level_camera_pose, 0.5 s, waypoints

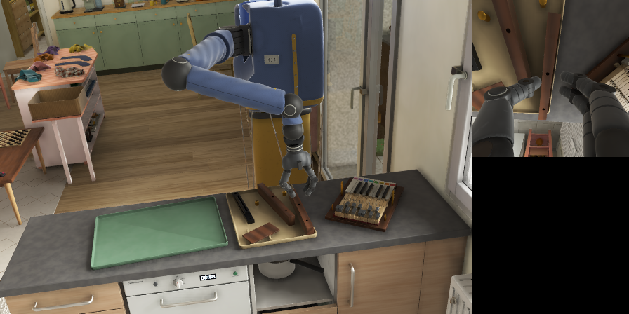R 164 1022 1674, 7 100 1, 98 -7 20, 34, tips 0 -29 177, 15 28 178, -15 28 178. Base. Camera 1131, -4 45 89, 100 8 0
R541755669507600501598493520034t500500500i500500500m500500500 B500500500

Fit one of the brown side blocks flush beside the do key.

R540769669507600500599493514034i500500501
